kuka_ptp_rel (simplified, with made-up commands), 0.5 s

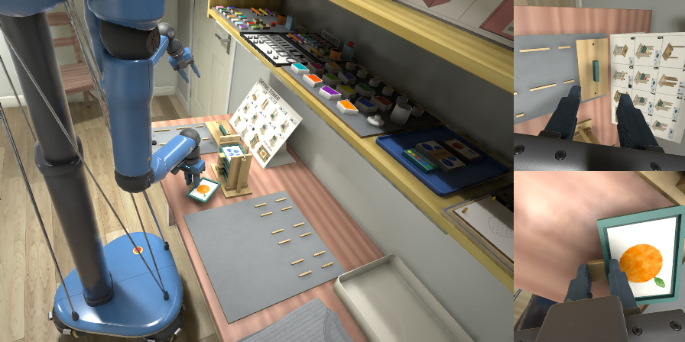R joints -44 -11 95 -4 -80 6, 302 -21 49, 9 0 -100, 63 -78 6, 25. L joints 36 -6 132 19 -99 -132, 421 379 309, 53 0 -85, 82 -23 51, 46. Torso joints 840. Base. Camera -29 -920 954, 44 63 -64, 88 -44 17

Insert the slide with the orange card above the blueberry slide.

R: PTP_REL {A1 -3.58, A2 -0.30, A3 13.38, A4 1.78, A5 -14.62, A6 -17.71}
R: GRIP(19.2)
L: PTP_REL {A1 -0.07, A2 0.10, A3 -0.16, A4 -0.05, A5 0.04, A6 0.04}
